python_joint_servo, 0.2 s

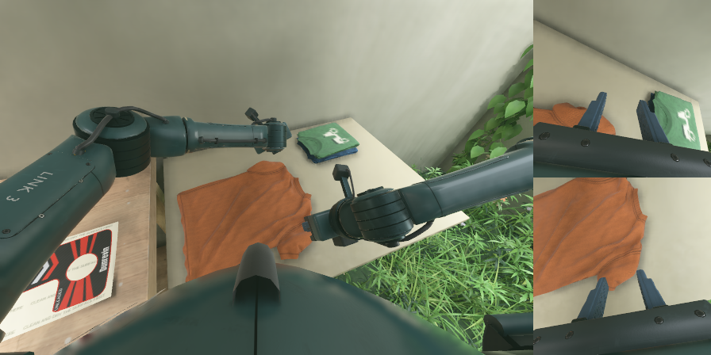R joints 95 47 -120 144 -138 69 92, 341 -129 135, 44 16 -89, 29 -96 -3, 45. L joints 84 0 -109 64 37 -58 -63, 661 -32 135, 78 0 -63, 28 -90 34, 47. Torso joints 452. Base. Head -2 48. Camera 108 -3 558, 67 -2 -74, -4 -100 0
right.servo_j([1.660, 0.826, -2.086, 2.507, -2.416, 1.204, 1.600])
right.gripper.move(0.045)
left.servo_j([1.466, 0.006, -1.911, 1.114, 0.652, -1.009, -1.102])
left.gripper.move(0.047)
torso.move(0.452)
base.move(0.000, 0.000, 0.000)
head.move(-0.035, 0.839)

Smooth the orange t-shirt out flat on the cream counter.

right.servo_j([1.634, 0.811, -2.059, 2.484, -2.384, 1.225, 1.670])
left.servo_j([1.460, -0.006, -1.919, 1.106, 0.648, -1.013, -1.109])
head.move(-0.034, 0.837)
